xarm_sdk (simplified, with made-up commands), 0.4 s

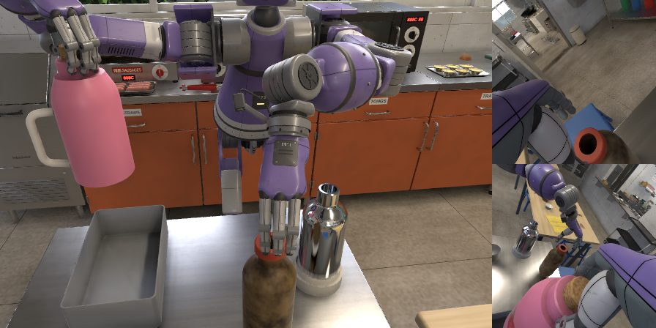R 442 -383 482, 0 0 -100, 64 77 0, 54, tips 17 13 125, 21 83 125, 4 82 126, -13 75 122. L 651 -84 275, 1 0 -100, -97 26 -1, 80, tips 15 1 124, 21 -94 126, 3 -94 126, -13 -95 122. Base. Camera 1068 -177 633, -86 11 -50, 13 99 0
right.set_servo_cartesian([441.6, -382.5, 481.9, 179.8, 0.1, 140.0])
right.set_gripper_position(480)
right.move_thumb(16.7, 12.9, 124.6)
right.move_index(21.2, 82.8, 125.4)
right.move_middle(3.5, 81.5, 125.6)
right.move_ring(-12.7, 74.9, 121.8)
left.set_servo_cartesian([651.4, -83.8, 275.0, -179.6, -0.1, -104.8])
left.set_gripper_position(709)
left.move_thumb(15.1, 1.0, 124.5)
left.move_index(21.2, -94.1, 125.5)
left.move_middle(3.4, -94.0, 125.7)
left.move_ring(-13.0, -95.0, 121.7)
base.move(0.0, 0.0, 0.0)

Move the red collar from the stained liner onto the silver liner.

right.set_servo_cartesian([441.4, -382.4, 482.4, 179.8, 0.1, 140.0])
right.set_gripper_position(347)
right.move_thumb(20.5, 58.1, 109.4)
right.move_index(20.2, 52.8, 118.7)
right.move_middle(3.8, 64.2, 121.5)
right.move_ring(-12.7, 74.7, 121.8)
left.set_servo_cartesian([649.5, -83.1, 248.0, -179.5, -0.1, -104.8])
left.set_gripper_position(533)
left.move_thumb(15.1, -10.2, 124.5)
left.move_index(21.2, -81.7, 125.5)
left.move_middle(3.6, -81.8, 125.7)
left.move_ring(-13.0, -82.6, 121.7)
base.move(0.0, -0.2, 0.0)
